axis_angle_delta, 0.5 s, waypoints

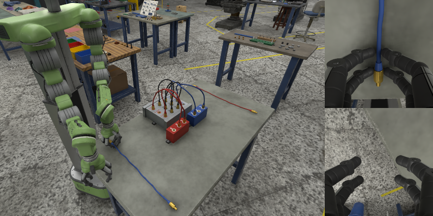R 481 -486 95, 2 -1 -100, 82 58 1, 54, tips 18 -35 146, 18 35 146, -18 35 146, -18 -35 146. L 382 -226 15, -1 0 -100, -47 -88 0, 9, tips 19 10 146, 18 -14 146, -18 -16 147, -18 16 147. Base. Camera 908 -848 852, -26 75 -60, 95 32 -1

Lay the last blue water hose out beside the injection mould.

right position: 0.0 -0.1 0.0; gripper: 5.4; thumb: 0.0 0.0 0.0; index: 0.0 0.0 0.0; middle: 0.0 0.0 0.0; ring: 0.0 0.0 0.0
left position: -0.1 0.1 -0.4; rotation: -0.81 0.34 0.48 0.5; gripper: 0.0; thumb: 0.0 -0.7 0.0; index: 0.0 0.7 0.0; middle: 0.0 -0.1 0.0; ring: 0.0 0.0 0.0
base: 0.0 0.0 0.0
